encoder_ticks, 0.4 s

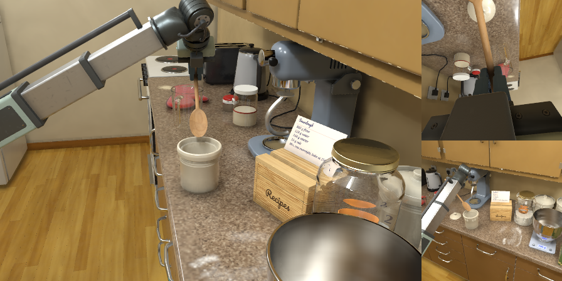R joints 1 118 147 147 37 -109 110, 771 110 281, 8 57 -82, -99 11 -2, 10. Camera 608 -926 552, 18 89 -41, 98 -19 1
2061,3388,147,147,2469,812,3296,10

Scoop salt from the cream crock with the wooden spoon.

2092,3377,143,143,2548,825,3293,0
